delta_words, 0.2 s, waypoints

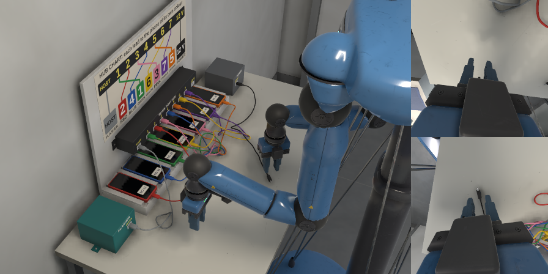R 231 1258 1274, 0 100 0, -97 0 -24, 27. L -15 1214 1001, 0 100 0, 43 0 90, 27. Base. Camera 2106, 1 66 75, 100 -1 0

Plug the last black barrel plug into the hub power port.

R left 1 down 16 away 5 L right 0 B500500500
